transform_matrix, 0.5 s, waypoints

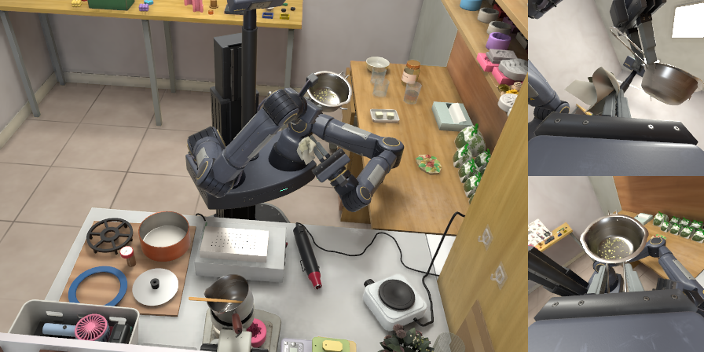R 354 28 442, -52 74 -43, 86 45 -25, 33. L 371 28 326, -72 -36 59, 0 85 53, 2. Base. Camera 1347 -624 1165, -68 35 -65, 43 90 3
right matrix: -0.007 0.856 -0.517 0.354 0.501 0.450 0.739 0.028 0.865 -0.253 -0.432 0.442; gripper: 0.033
left matrix: 0.690 0.004 -0.724 0.371 -0.385 0.849 -0.362 0.028 0.613 0.528 0.587 0.326; gripper: 0.002
base: 0.000 0.000 0.000

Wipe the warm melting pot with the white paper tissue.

right matrix: 0.004 0.970 -0.242 0.362 0.564 0.198 0.802 0.004 0.826 -0.140 -0.546 0.444; gripper: 0.029
left matrix: 0.561 -0.193 -0.805 0.364 -0.455 0.740 -0.495 0.044 0.691 0.645 0.327 0.305; gripper: 0.004
